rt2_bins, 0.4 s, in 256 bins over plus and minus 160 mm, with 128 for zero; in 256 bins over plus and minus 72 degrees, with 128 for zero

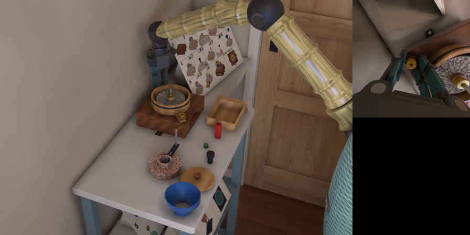R 829 -560 100, 0 0 -100, -54 84 0, 31. Camera 505 1055 1158, 13 -79 -60, -99 -16 0

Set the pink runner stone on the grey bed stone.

0 127 130 152 128 128 128 184
